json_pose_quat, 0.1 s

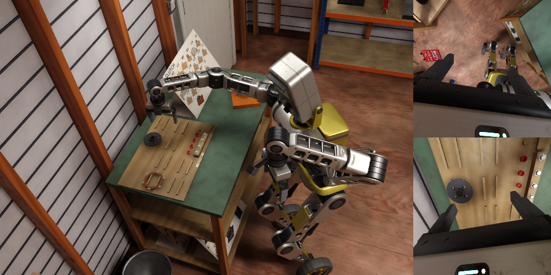R 543 -430 159, -2 0 -100, -88 47 2, 110. L 283 288 466, 0 0 -100, 0 -100 0, 110. Base. Camera 598 952 1527, -12 -65 -75, -95 29 -10
{"right": {"position": [0.543, -0.430, 0.159], "rotation": [0.006, 0.517, -0.856, -0.006], "gripper": 0.110}, "left": {"position": [0.283, 0.288, 0.466], "rotation": [0.001, -1.000, 0.000, 0.000], "gripper": 0.110}, "base": [0.000, 0.000, 0.000]}

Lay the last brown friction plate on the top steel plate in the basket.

{"right": {"position": [0.556, -0.427, 0.153], "rotation": [0.002, 0.518, -0.855, -0.006]}}
